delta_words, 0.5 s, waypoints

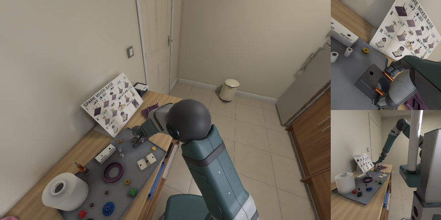R -166 706 442, 2 100 4, -66 -1 75, 50, tips 16 13 125, 24 78 125, 7 78 126. Base. Camera 780, 0 71 70, 100 0 0

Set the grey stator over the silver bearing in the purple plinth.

R right 68 up 80 away 36 cw 7 close 15t502527495i499486498m499487497 B500500500
